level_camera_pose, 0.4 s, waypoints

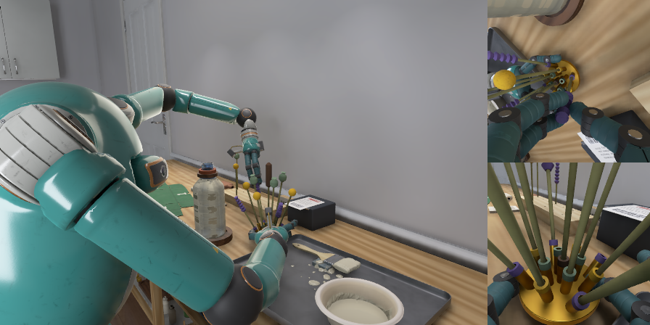R 70 413 963, 6 21 98, 99 -14 -3, 88, tips 0 -56 150, 12 76 146, -12 24 146. L 35 290 1077, 12 84 -53, 25 49 84, 1, tips 0 9 145, 12 -8 146, -12 -10 146. Base. Camera 447, -1 21 98, 100 3 0
R517603491506521598599486497088t500500500i500500500m500500500 L509573519512584447525549584001t500500500i500500500m500500500 B500500500

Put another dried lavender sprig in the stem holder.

R517603491506522597599486497073t500504500m500495498 L509573519512584447525549584015t500509501i500492501m500494501
